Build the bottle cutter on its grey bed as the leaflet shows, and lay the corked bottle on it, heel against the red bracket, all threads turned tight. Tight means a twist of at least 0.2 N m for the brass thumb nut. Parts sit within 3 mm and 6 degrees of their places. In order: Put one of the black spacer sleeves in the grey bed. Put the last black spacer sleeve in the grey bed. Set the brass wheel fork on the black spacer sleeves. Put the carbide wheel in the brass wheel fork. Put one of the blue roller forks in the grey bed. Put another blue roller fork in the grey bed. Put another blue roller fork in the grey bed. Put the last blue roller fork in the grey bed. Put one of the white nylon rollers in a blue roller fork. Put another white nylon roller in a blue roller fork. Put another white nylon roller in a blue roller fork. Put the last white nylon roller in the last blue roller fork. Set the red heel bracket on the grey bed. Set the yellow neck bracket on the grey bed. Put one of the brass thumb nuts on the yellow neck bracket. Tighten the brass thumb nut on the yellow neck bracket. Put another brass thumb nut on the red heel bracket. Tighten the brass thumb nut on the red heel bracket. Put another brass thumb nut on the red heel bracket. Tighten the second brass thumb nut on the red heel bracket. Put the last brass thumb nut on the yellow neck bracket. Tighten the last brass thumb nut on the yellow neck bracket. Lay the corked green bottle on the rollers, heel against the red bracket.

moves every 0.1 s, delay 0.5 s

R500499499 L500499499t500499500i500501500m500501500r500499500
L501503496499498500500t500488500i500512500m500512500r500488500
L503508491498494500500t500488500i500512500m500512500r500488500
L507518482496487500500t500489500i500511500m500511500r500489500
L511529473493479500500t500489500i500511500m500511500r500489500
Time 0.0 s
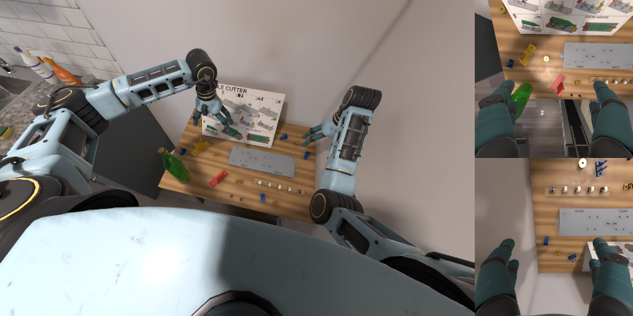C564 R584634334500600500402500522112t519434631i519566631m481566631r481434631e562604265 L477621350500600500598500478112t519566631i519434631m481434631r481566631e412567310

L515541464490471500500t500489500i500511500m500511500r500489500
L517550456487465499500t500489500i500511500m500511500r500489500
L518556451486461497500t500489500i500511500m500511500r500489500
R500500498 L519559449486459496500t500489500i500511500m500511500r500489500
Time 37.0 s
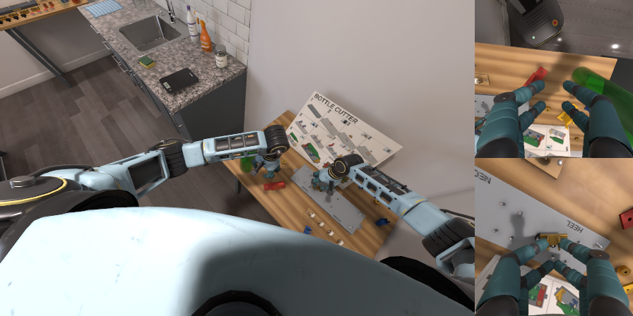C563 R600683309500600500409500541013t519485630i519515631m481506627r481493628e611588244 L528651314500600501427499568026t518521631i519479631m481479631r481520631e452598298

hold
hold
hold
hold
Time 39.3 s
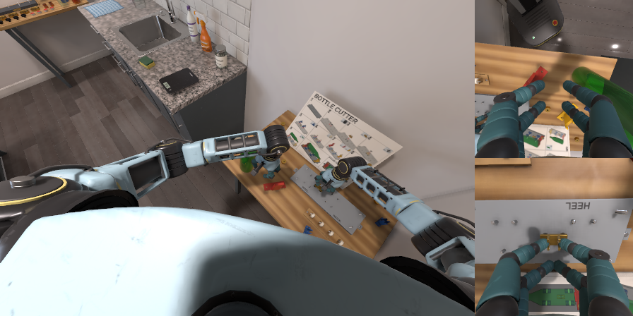C563 R606688309501600500434501575013t519485630i519515631m481506627r481493628e608591245 L528651314500600501427499568026t518521631i519479631m481479631r481520631e452598298

Rt500498500i500502500m500502500r500498500
Rt500496500i500504500m500504500r500496500
Rt500492500i500507500m500511501r500490501
Ri500507500m500513502r500489502
Rt500496500i500504500m500511502r500490502
Rm500508502r500493502
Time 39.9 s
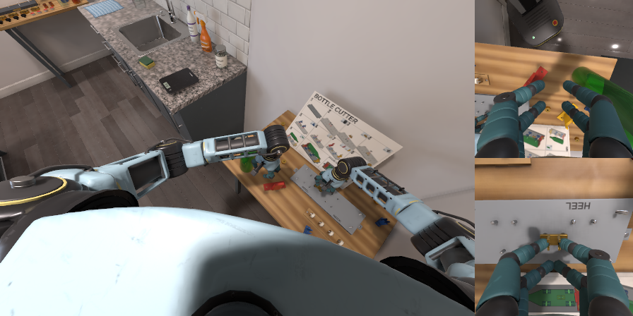C563 R606688309501600500434501575015t519485631i519516631m481506628r481493628e608591245 L528651314500600501427499568026t518521631i519479631m481479631r481520631e453598298

R499497499
R499495499r500497501
R499489499
R499481499
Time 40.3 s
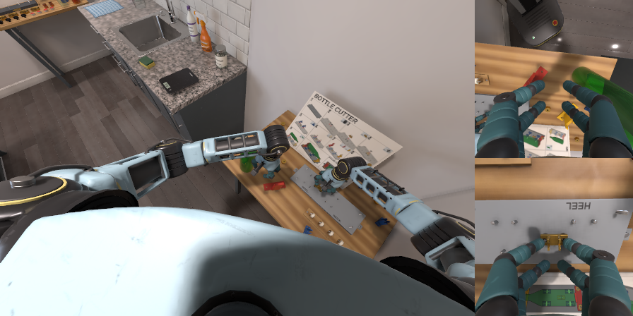C563 R606688309501600500434501575028t519478631i519522631m481515629r481484629e608591245 L528651314500600501427499568026t518521631i519479631m481479631r481520631e452598298

R499473500
R499468499
R498469499500500501500
R498473499499500501500
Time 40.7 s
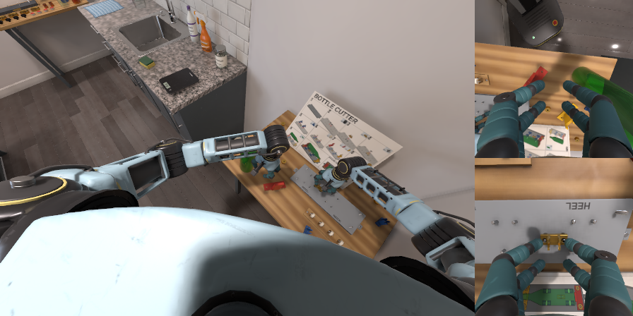C563 R606688309501600500434501575031t519477631i519523631m481522630r481478631e609590245 L528651314500600501427499568026t518521631i519479631m481479631r481520631e452598298

R499481499
hold
R499494500
hold
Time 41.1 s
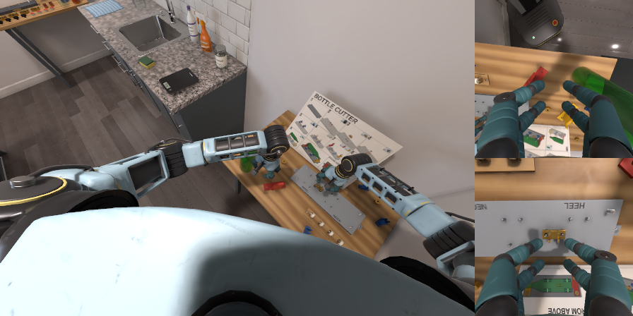C563 R606681309501600501434500575031t519476631i519523631m481523631r481477631e612587243 L528651314500600501427499568026t518521631i519479631m481479631r481520631e452598298

hold
R499499499
hold
Re495508497
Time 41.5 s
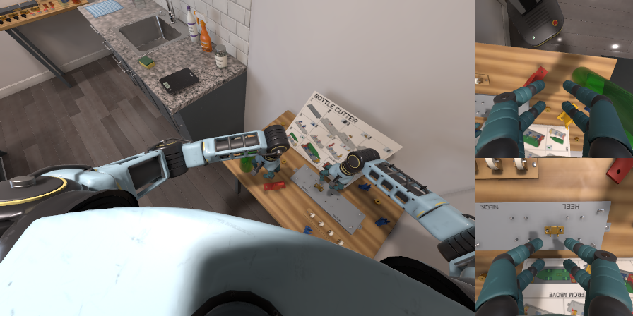C563 R606674309501600500434500575031t519476631i519523631m481523631r481477631e614584241 L528651314500600501427499568026t518521631i519479631m481479631r481520631e452598299

Re489518492
R498500499e482527488
R499500499500500500500e477532487
Re472534488
Re467535489
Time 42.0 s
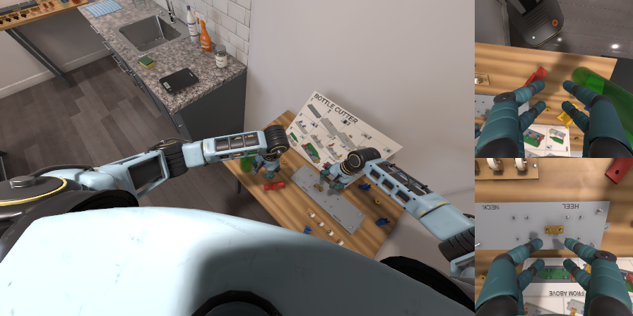C563 R606673309500600500434501575031t519476631i519523631m481523631r481477631e614584241 L528651314500600501427499568026t518521631i519479631m481479631r481520631e452598299

Re462535492
Re458534495
Re454531499
Re452528503
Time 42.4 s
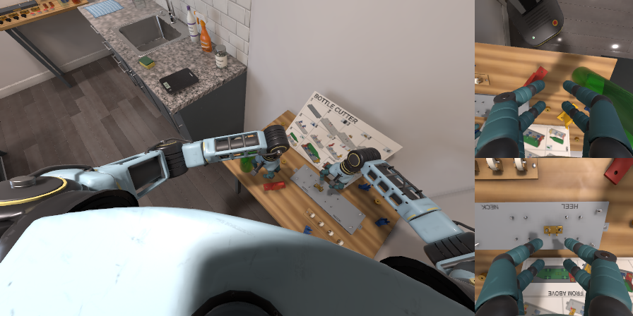C563 R605673310500600500434500575031t519476631i519523631m481523631r481477631e610591238 L528651314500600501427499568026t518521631i519479631m481479631r481520631e452598298

R499500497e459521505
Re473512505
hold
hold
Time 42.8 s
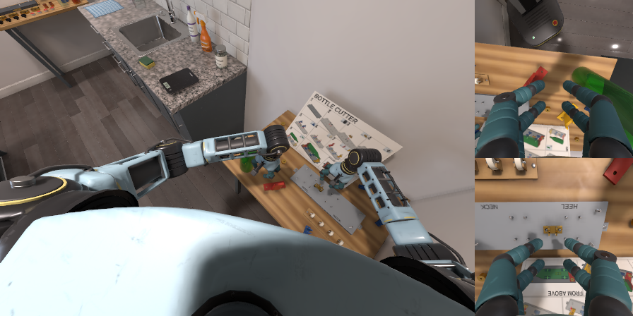C563 R606673310499600500434499575031t519476631i519523631m481523631r481477631e599602235 L528651314500600501427499568026t518521631i519479631m481479631r481520631e452598299

hold
hold
B500500499
B498502492
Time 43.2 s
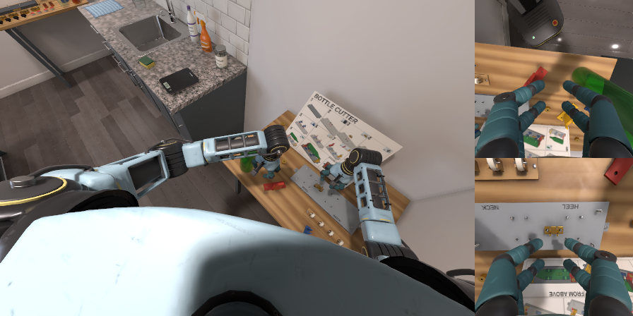C563 R606673309499600500434500575031t519476631i519523631m481523631r481477631e586610235 L528651314500600501427499568026t518521631i519479631m481479631r481520631e453598299

B495506478
B491511461
B488516447
B486519438
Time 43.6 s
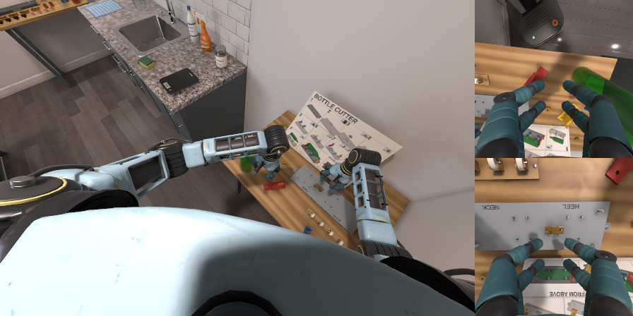C563 R606674309500600500434500575031t519476631i519523631m481523631r481477631e585610236 L528651314500600501427499568026t518521631i519479631m481479631r481520631e453598298

B485520432
R498499500 B484520430
B485519432
B487518439
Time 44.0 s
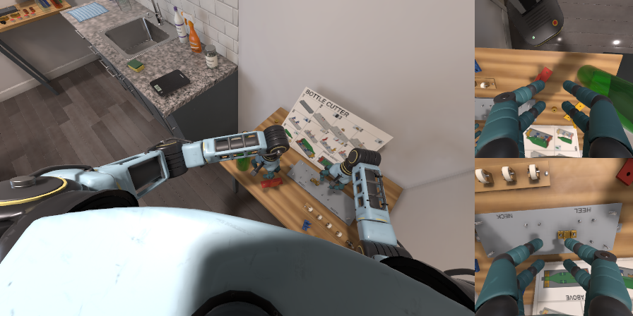C564 R605674309500600500434500575031t519476631i519523631m481523631r481477631e585610237 L527651313499600501427499568026t518521631i519479631m481479631r481520631e451598297

B489515449
B491511463
B495506479
hold
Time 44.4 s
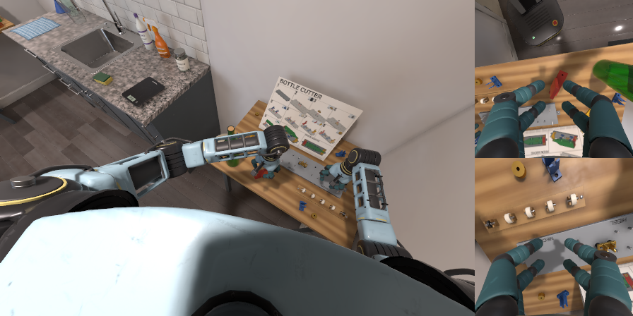C563 R606673309500600500434500575031t519476631i519523631m481523631r481477631e586610239 L528651314500600501427499568026t518521631i519479631m481479631r481520631e452598298

hold
hold
hold
hold
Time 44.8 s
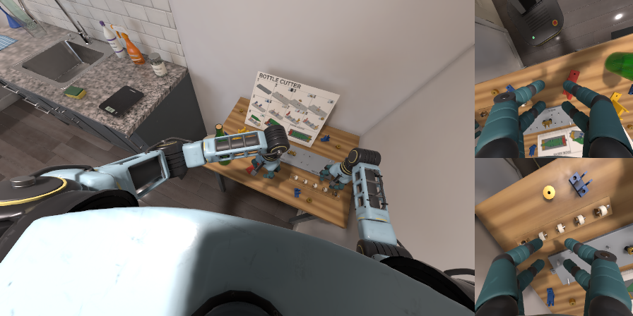C563 R606673310500600500434500575031t519476631i519523631m481523631r481477631e586610237 L528651314500600501427499568026t518521631i519479631m481479631r481520631e453598299

hold
hold
hold
hold
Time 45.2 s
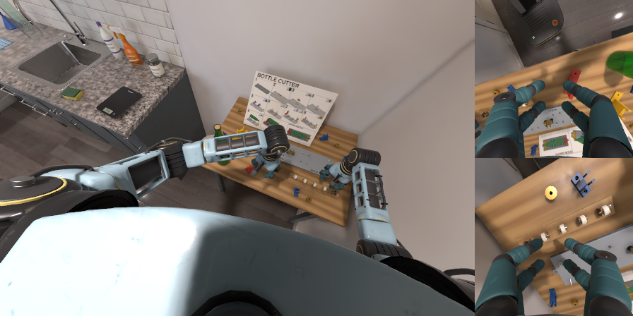C564 R606674309500600500434500575031t519476631i519523631m481523631r481477631e585610236 L528651314499600501427499568026t518521631i519479631m481479631r481520631e452598298

R503502498500497500500
R508505496500494500500
R518510493500487500500
R526515492500482500500
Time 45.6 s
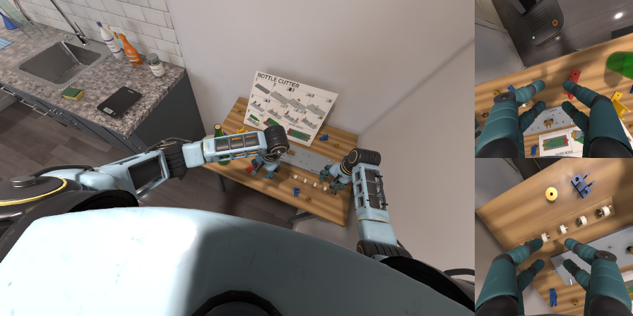C563 R606673309500600500434500575031t519476631i519523631m481523631r481477631e585610236 L528651314500600501427499568026t518521631i519479631m481479631r481520631e453598299

R533521490500477500500
R536524489501475499500
R532523490501478499500
R525521491501482499500
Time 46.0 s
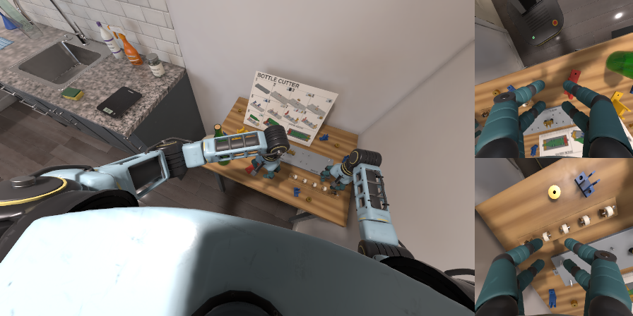C563 R608675309500600500431500573031t519476631i519523631m481523631r481477631e586610236 L528651314500600501427499568026t518521631i519479631m481479631r481520631e453598298

R515516494500488499500
R508510496
R502505498
hold
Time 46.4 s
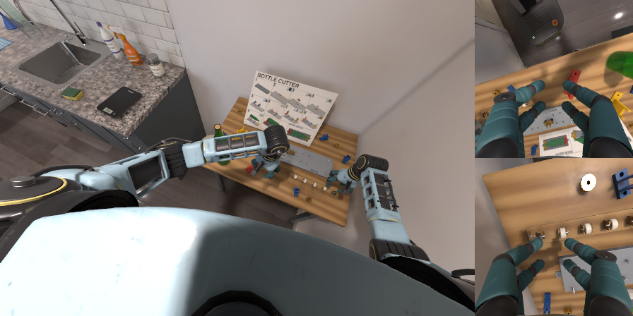C563 R618682306500600500415500553031t519476631i519523631m481523631r481477631e591607237 L528651314500600501427499568026t518521631i519479631m481479631r481520631e453598298

R499500499
hold
hold
hold
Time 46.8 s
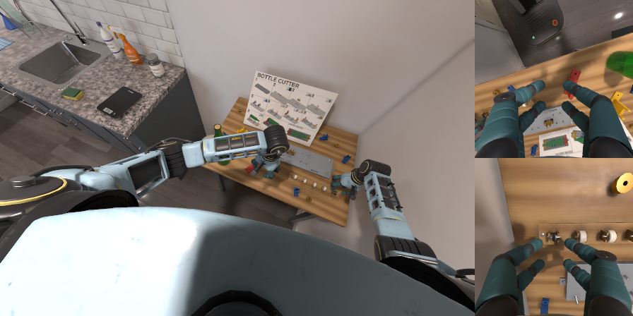C563 R623687304500600500409501541031t519476631i519523631m481523631r481477631e593605239 L528651314500600501427499568026t518521631i519479631m481479631r481520631e452598299

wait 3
R498502500
R498506500501500501500
R498511501
R498515500
R498514500500499500500
R498511499
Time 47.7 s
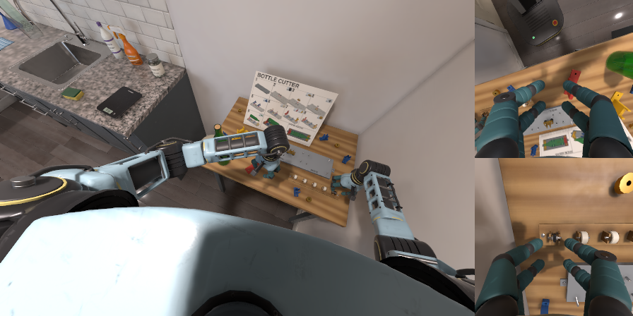C563 R624688304501600500409501541031t519476631i519523631m481523631r481477631e593605239 L528651314500600501427499568026t518521631i519479631m481479631r481520631e453598298

R499506499
R499503499
hold
hold
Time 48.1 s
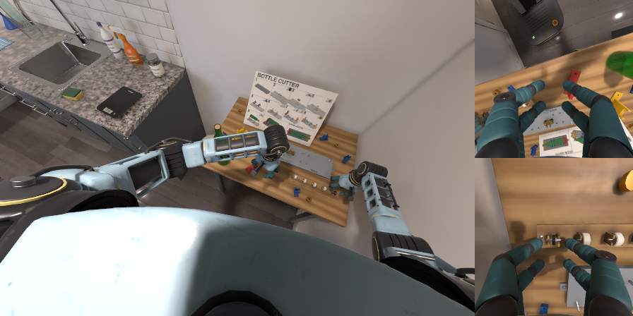C563 R623692304500600500409500541031t519476631i519523631m481523631r481477631e592605241 L528651314500600501427499568026t518521631i519479631m481479631r481520631e453598299

hold
hold
hold
hold
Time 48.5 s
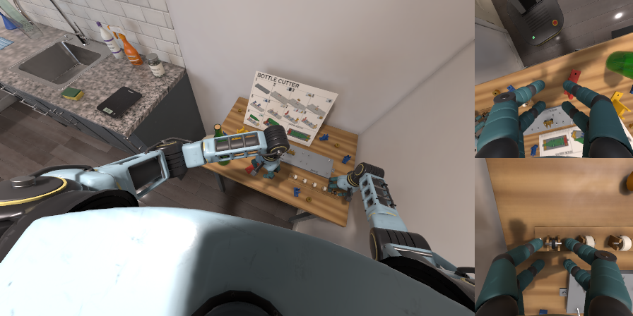C563 R623694305500600500409500541031t519476631i519523631m481523631r481477631e592605243 L528651314500600501427499568026t518521631i519479631m481479631r481520631e453598298

hold
R499498499500501500500
R499498498
hold
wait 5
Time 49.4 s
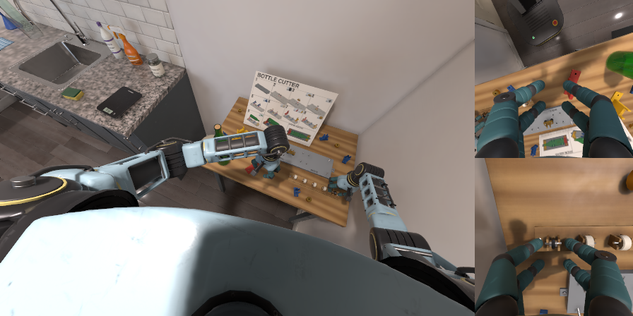C563 R623694304500600500409500541031t519476631i519523631m481523631r481477631e592605243 L528651314500600501427499568026t518521631i519479631m481479631r481520631e453598298

hold
Rt500504500i500495500m500496500r500504500
hold
Rt500504500i500495500r500504500
Rt500504500i500495500m500496500r500504500
Rt500504500i500495500m500496500r500504500
Rt500499500i500501500r500504500
Rm500496500r500504500
Rm500496501r500504501
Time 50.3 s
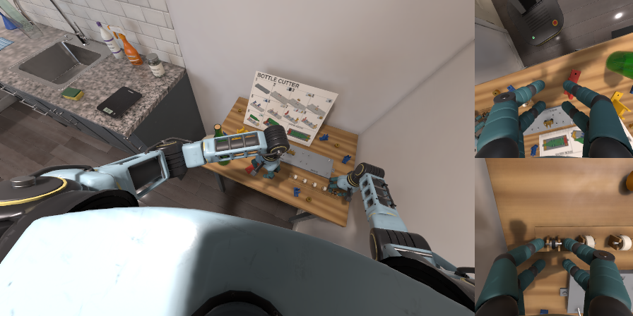C563 R623694304500600500409500541025t519479631i519520631m481520631r481479631e592605243 L528651314500600501427499568026t518521631i519479631m481479631r481520631e453598298

Rr500504500
Ri500499500m500496500r500505500
Rm500495500r500506500
Rm500494500
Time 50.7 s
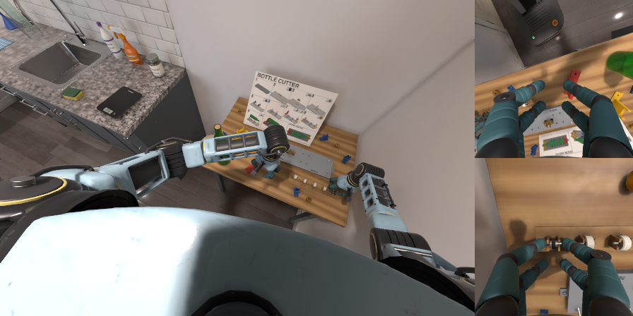C563 R623694304500600500409500541021t519481631i519519632m481516631r481484631e592605243 L528651314500600501427499568026t518521631i519479631m481479631r481520631e453598299

Rm500495500r500505500
Ri500499500r500502500
Rt500504499i500493498m500495497r500505497
Rt500507498i500488496m500490495r500510495
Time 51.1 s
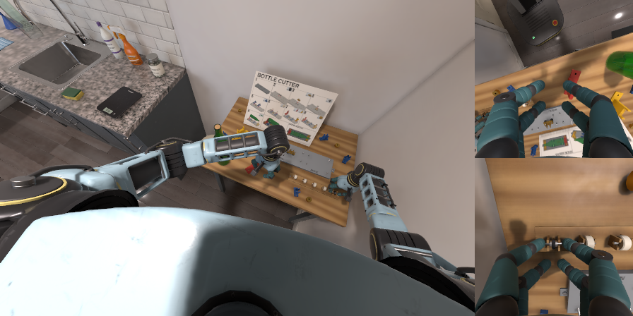C563 R623694304500600500409500541024t519480631i519520631m481512631r481489631e592605243 L528651314500600501427499568026t518521631i519479631m481479631r481520631e453598298

R499497499t500507498
R498493499
R498487499m500492496
R499479499
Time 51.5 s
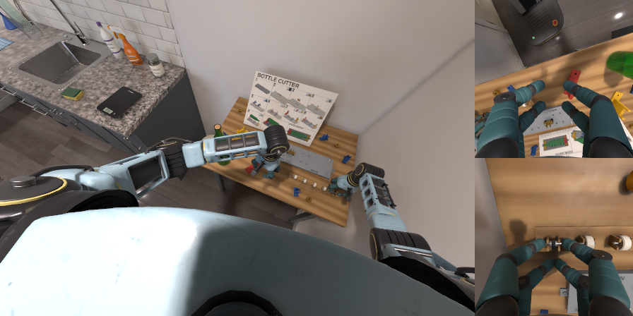C563 R623694304500600500409500541023t519480631i519519631m481507632r481493632e592605243 L528651314500600501427499568026t518521631i519479631m481479631r481520631e453598298

R499473499
R499470499
R499472499
R499477499
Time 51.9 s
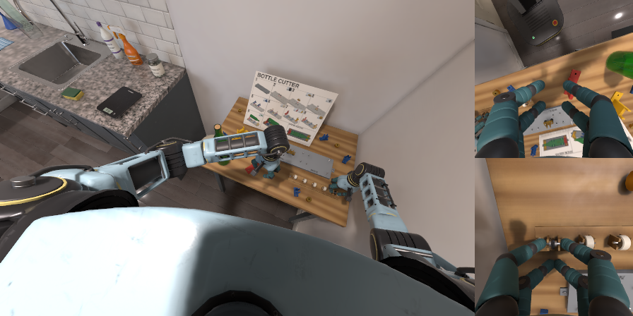C563 R623693304500600500409500541019t519481631i519517631m481506631r481494631e592605242 L528651314500600501427499568026t518521631i519479631m481479631r481520631e452598298

R499484499
hold
hold
hold
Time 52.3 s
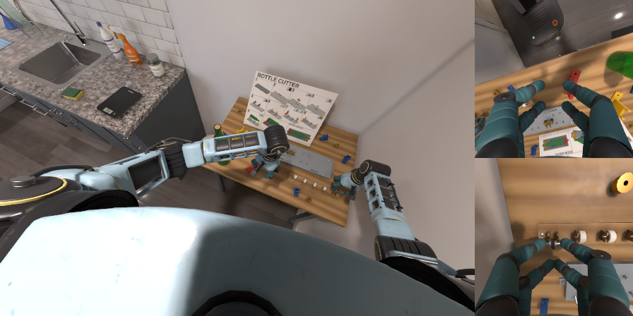C563 R623686304500600501409500541019t519481631i519517631m481506630r481494631e594605238 L528651314500600501427499568026t518521631i519479631m481479631r481520631e453598299

hold
R493497502
R485495505
R472492510
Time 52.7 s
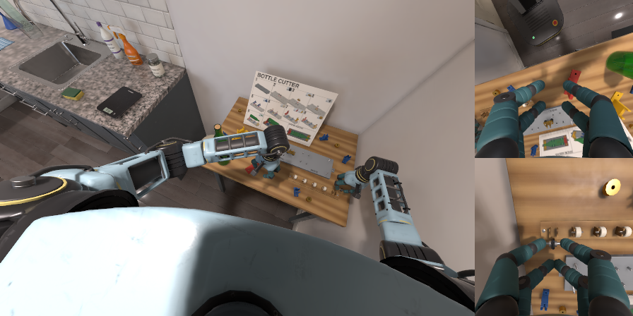C563 R623680304500600500409500541019t519481631i519517631m481506630r481494631e595605236 L528651314500600501427499568026t518521631i519479631m481479631r481520631e453598299

R460489515
R448485520
R439483524e477510512
R434481526
R432480526
